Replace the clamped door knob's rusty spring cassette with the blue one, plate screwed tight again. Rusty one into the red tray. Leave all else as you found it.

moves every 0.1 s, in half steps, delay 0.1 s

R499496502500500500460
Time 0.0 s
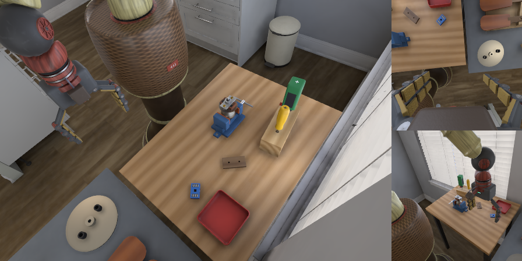C556 R418614332500600500430500429132e420470404

R503490503500500500460
R507478504500502500460
R532476513500508500500
R563482521500518500460
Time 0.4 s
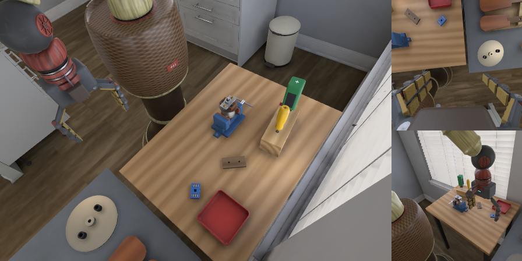C556 R418613332500600500430500429130e421469405

R592494528500526500460
R606498531500530500460
R611500533500532500500
R610498530499532497500
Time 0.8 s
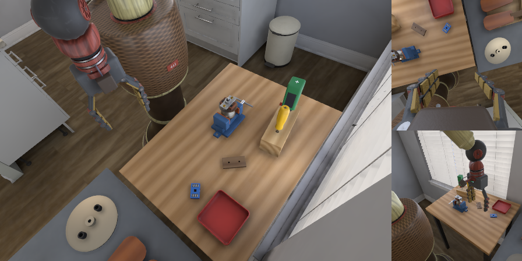C556 R437612337499600500417499444093e428467409

R609498532499532497500
R609498532501532498500
R611498533501532498500
R613498533501532498500
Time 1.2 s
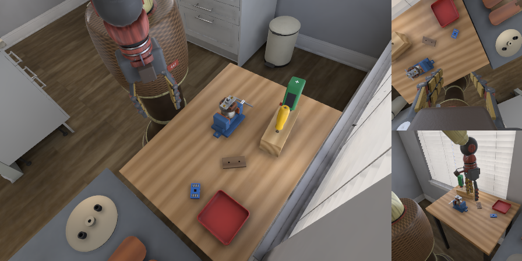C556 R460612342499600500407499464076e437467411

R613498533501532498500
R611498533501532496500
R610500530499532496500
R610500530499532497500
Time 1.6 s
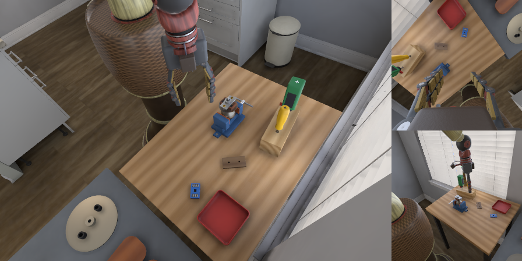C556 R483612348499600500401499486076e447468413

R612498531501532498500
R612498531501530498500
R610500530501530498500
R610500530501532498500
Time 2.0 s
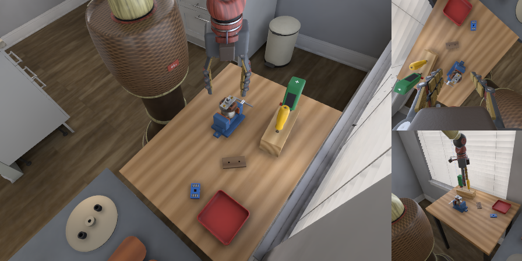C556 R503612353499600500400499505076e457471414

R610498530501532496500
R610498530499532496500
R610500530499532497500
R608500530501532498500
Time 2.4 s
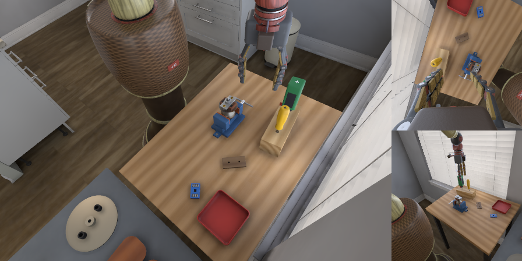C556 R526613359499600500404499527076e469475415

R604500528501530498500
R597498526501528498500
R575498521501522498500
R549496512499516496500
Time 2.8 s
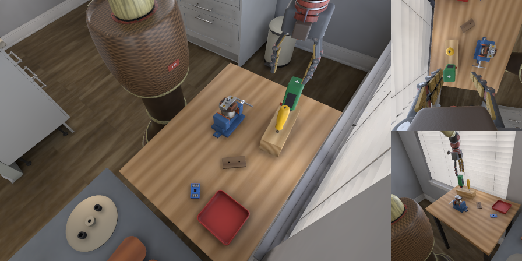C556 R548613365499600500412499547076e481481416

R521496507
R505496504501504498500
hold
R498498499
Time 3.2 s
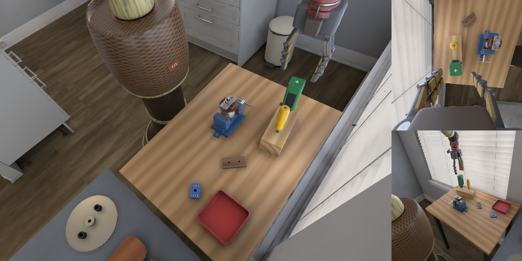C556 R555613367500600500416500554076e484483416

hold
hold
hold
hold
hold
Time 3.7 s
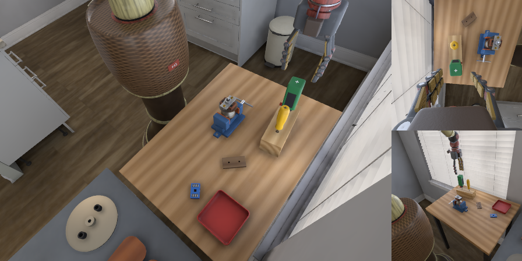C556 R555613367500600500416500554076e485483416

hold
R494494500
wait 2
R496496501
hold
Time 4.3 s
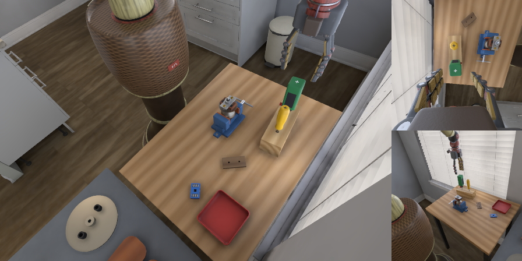C556 R555613367500600500416500554076e484483416

hold
R498508499
R499522497
R499546496500498500500
R501566492
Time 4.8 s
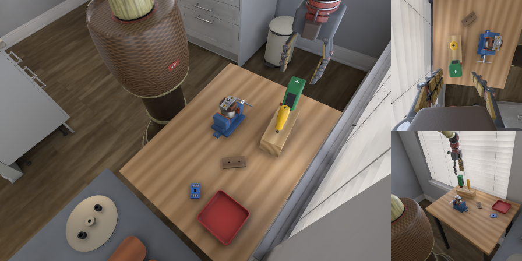C556 R555616366500600500416500554076e485484416

R499582496
R499584497
R497584501
R495584503
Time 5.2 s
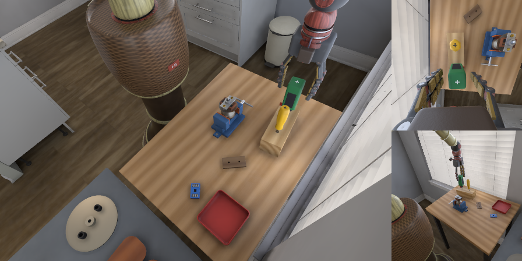C556 R556633365499600500416499553076e491493412

R496578501
R496566501
R496548501
R498530499499500497480
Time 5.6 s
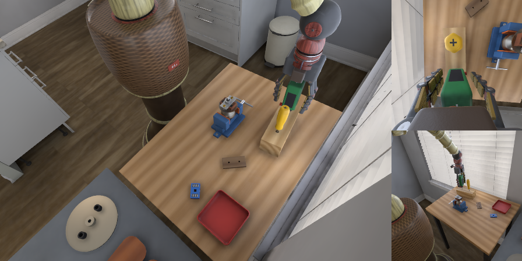C556 R556647365499600500416499553076e496503408

R501512498
R503502497
R506496496
R506496496
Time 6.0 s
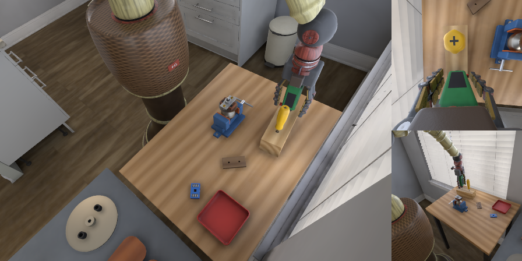C556 R556652365500600500416500553069e497506407

hold
hold
R498496499
hold
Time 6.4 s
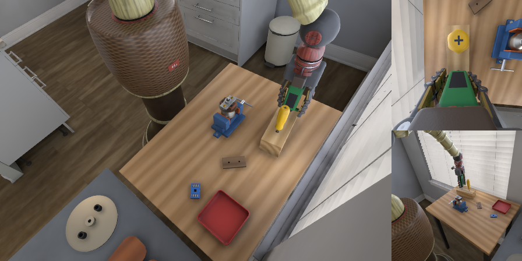C556 R557652364500600500416500553056e498507407

hold
R496490501
R496482501
R493474502
R490470505501500498500
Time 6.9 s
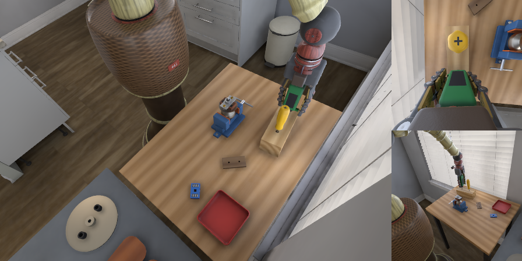C556 R557650364500600499416501553056e497506407

R487474506499500497500
R490480505499500497500
R493490502499500497500
hold
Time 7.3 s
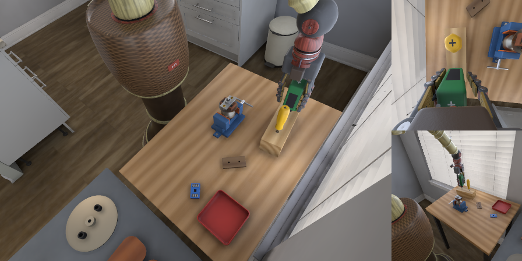C556 R556646365502600499416502553056e495501409

R498496499
R498496499500500500476
R497494501
hold
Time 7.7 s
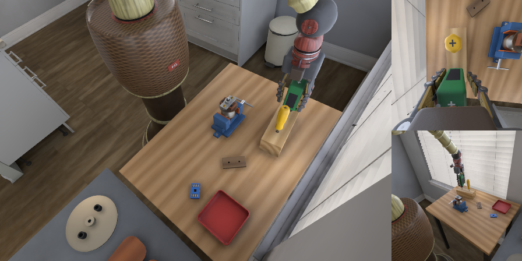C556 R556646365502600499416503554056e494501409

hold
hold
hold
hold
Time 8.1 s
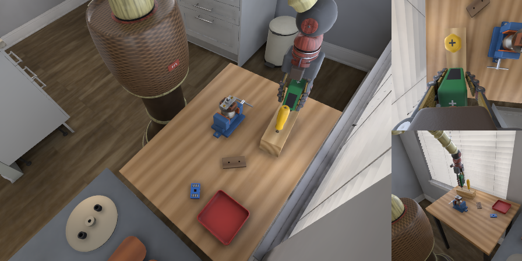C556 R556646366502600499416503554048e494501409

hold
hold
hold
R496484501
R496470501
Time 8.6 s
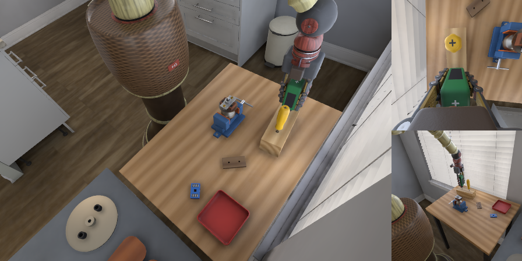C556 R556646365502600498416503554041e494501409

R496444501
R496426499
R494414500
R485418501
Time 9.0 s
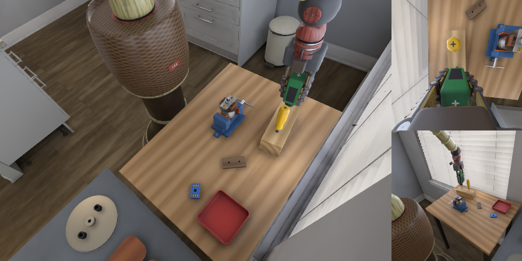C556 R555637366503600498416503554041e491495411

R458430501
R428442501
R405452502
R394454503
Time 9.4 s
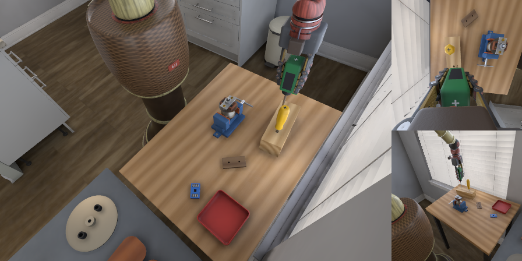C556 R548624366503600498416503553041e482484415

R391458504
R394458503
R394460503
R396460503
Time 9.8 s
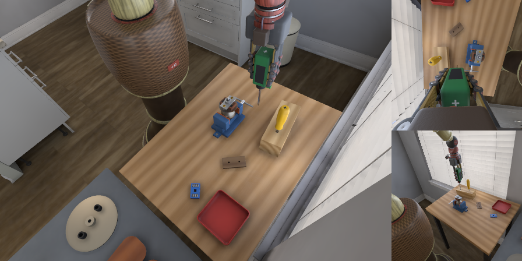C556 R529617367503600498416504554041e468474419

R400464503
R411472502
R434486501
R460500501
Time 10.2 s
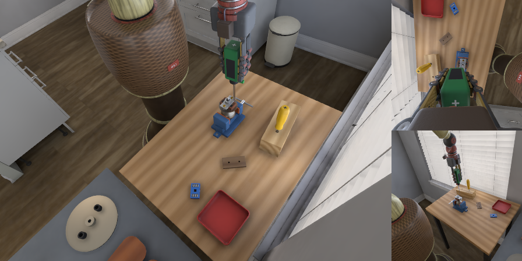C556 R509610368503600498416504554041e455466424

R483504501
R494500500
hold
R496494501
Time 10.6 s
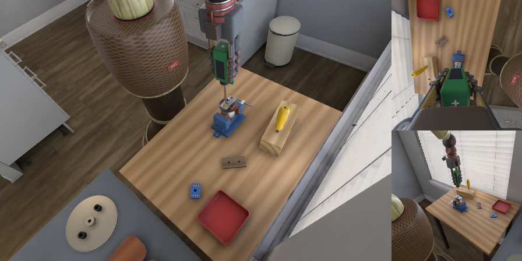C556 R502610368502600499416503554041e453466424

hold
hold
hold
hold
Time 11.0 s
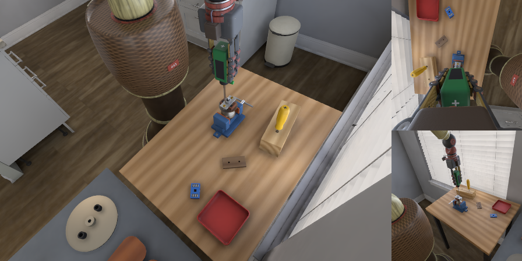C556 R502610368502600499416503554041e453466424

hold
R499496502
hold
hold
hold
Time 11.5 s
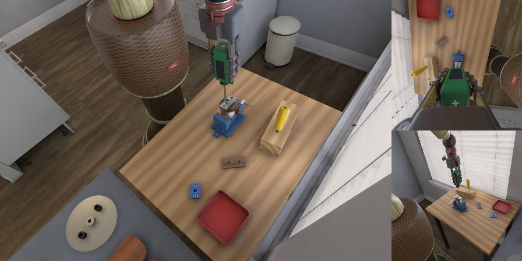C556 R502610368502600499416503554041e453466424

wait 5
R494504500
R492512499
R491518501
R493516502
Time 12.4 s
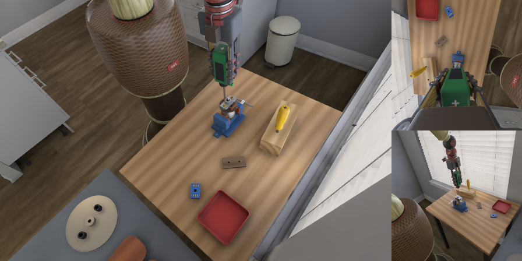C556 R502612368502600499416503554041e453466423

R493514502
R496510501
R497508501
R497510501
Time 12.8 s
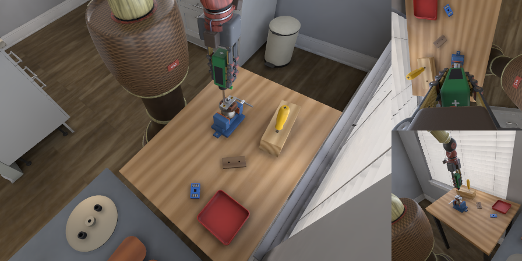C556 R501615368502600499416503554041e454468422

R497512501
hold
hold
hold
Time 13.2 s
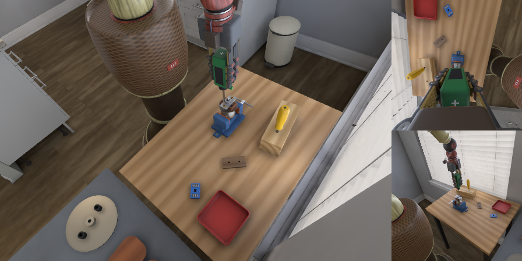C556 R501615368502600499416503554042e455468421

hold
R495508503
hold
hold
